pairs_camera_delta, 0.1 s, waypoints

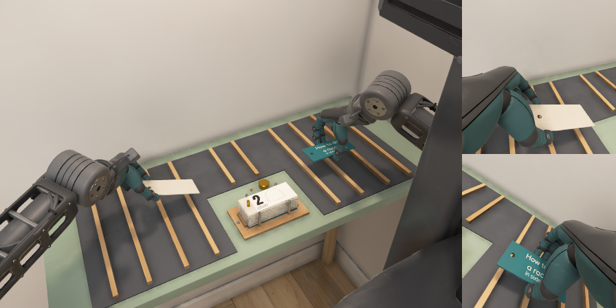R 233 -16 915, -1 78 63, -42 -57 70, 47, tips 15 15 124, 24 77 126, 7 77 126, -10 42 61. L -171 68 804, 50 51 70, 42 56 -71, 30, tips 15 -15 124, 15 -76 125, 6 -45 66, -10 -41 60. Base. Camera 1469, -6 -77 -63

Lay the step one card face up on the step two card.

R: position x=+0 y=-1 z=+0 grip=-14 thumb thumb_x=-1 thumb_y=+5 thumb_z=-1 index index_x=+0 index_y=-2 index_z=+0 middle middle_x=+0 middle_y=-2 middle_z=-1 ring ring_x=+0 ring_y=-1 ring_z=+1 | L: position x=+2 y=-12 z=-8 rotation rx=-10.5 ry=-14.1 rz=+18.2 grip=-15 thumb thumb_x=+0 thumb_y=-7 thumb_z=+0 index index_x=+0 index_y=+5 index_z=+0 middle middle_x=+0 middle_y=+0 middle_z=+0 ring ring_x=+0 ring_y=+0 ring_z=+0 | base forward=+0 left=+0 turn_left=+0.0
